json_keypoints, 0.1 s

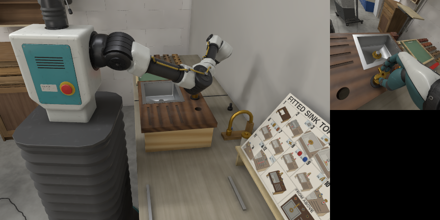R 409 -488 238, -22 15 -96, 59 81 -1, 21, tips 15 29 124, 23 64 125, 6 66 125, -10 43 56, -22 42 51. Base. Camera -731 -365 786, 84 3 -54, 4 -100 1
{"arm": {"points": [435.6, -506.2, 353.8, 396.6, -504.9, 238.5, 421.0, -471.4, 238.1], "thumb": [14.8, 28.6, 123.9], "index": [23.3, 63.7, 125.2], "middle": [6.0, 66.4, 125.2], "ring": [-10.2, 42.9, 56.0], "little": [-22.1, 42.0, 50.9]}, "base": [0.0, 0.0, 0.000]}

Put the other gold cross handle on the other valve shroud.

{"arm": {"points": [435.6, -506.1, 354.1, 401.0, -498.8, 238.7, 416.6, -477.3, 238.4], "thumb": [15.9, 43.8, 119.9], "index": [22.2, 56.3, 122.9], "middle": [5.6, 58.6, 121.9], "ring": [-10.5, 42.3, 55.8], "little": [-21.7, 42.0, 50.8]}, "base": [-0.1, 0.0, 0.000]}
